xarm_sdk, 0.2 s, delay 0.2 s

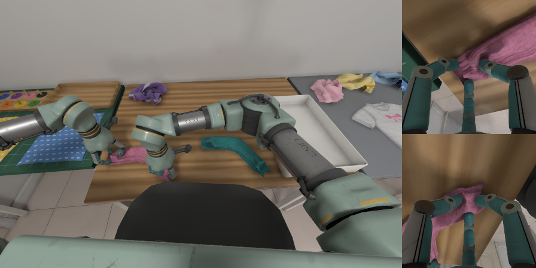R 335 146 802, 0 0 -100, -98 18 0, 25, tips 0 -22 147, 17 10 146, -17 10 146. L 391 375 802, 0 0 -100, 25 -97 0, 36, tips 0 26 147, 23 -13 147, -23 -13 147. Base. Head 3 52. Camera 101 7 1333, 62 3 -79, 5 -100 0
right.set_servo_cartesian([334.7, 145.8, 802.1, 179.8, 0.0, -100.6])
right.set_gripper_position(148)
right.move_thumb(0.0, -21.6, 146.6)
right.move_index(17.1, 10.2, 146.1)
right.move_middle(-17.1, 9.9, 146.5)
left.set_servo_cartesian([391.2, 375.4, 802.2, -180.0, -0.2, 14.3])
left.set_gripper_position(218)
left.move_thumb(0.0, 26.1, 146.5)
left.move_index(22.6, -13.4, 146.5)
left.move_middle(-22.6, -13.3, 146.6)
base.move(0.0, 0.0, 0.0)
head.move(2.8, 51.6)

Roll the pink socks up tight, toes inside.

right.set_servo_cartesian([334.6, 145.6, 824.9, 179.8, 0.0, -100.5])
right.set_gripper_position(171)
right.move_thumb(0.0, -23.8, 146.6)
right.move_index(20.6, 12.2, 146.1)
right.move_middle(-20.5, 12.0, 146.5)
left.set_servo_cartesian([391.3, 375.1, 824.7, -180.0, -0.2, 14.3])
left.set_gripper_position(219)
left.move_thumb(0.0, 26.8, 146.2)
left.move_index(22.5, -13.4, 146.6)
left.move_middle(-22.7, -13.5, 146.7)
base.move(0.0, 0.1, 0.0)
